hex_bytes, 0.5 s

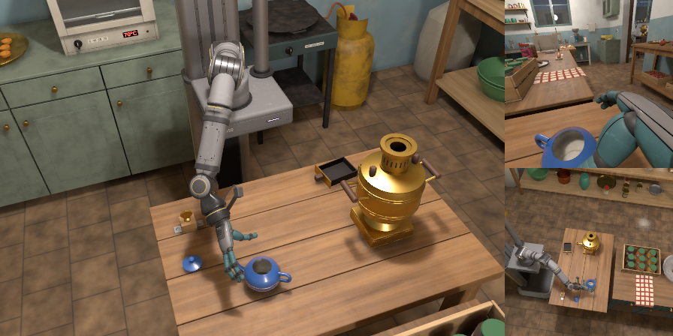R -40 968 701, 73 66 -20, -27 0 -96, 81, tips 13 -28 92, 18 106 93, 3 106 94. Base. Camera 1867, -2 68 73, 100 4 0

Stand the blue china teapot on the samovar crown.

8097DE8218687FE7A5000800800800800800800800800800800800800
